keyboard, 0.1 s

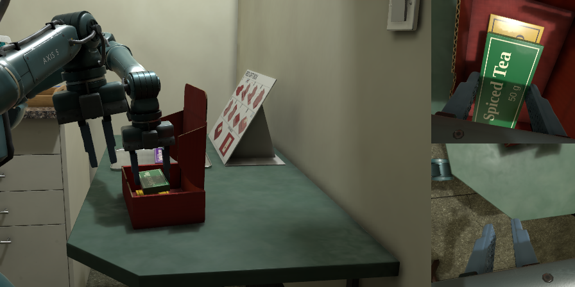R -189 202 747, 16 99 4, 95 -16 28, 21. L -140 312 989, 7 100 3, 96 -8 28, 57. Base. Camera 1185, 0 23 97, 100 -1 0

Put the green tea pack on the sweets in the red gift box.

L> d1 f10 w1 j1 x5
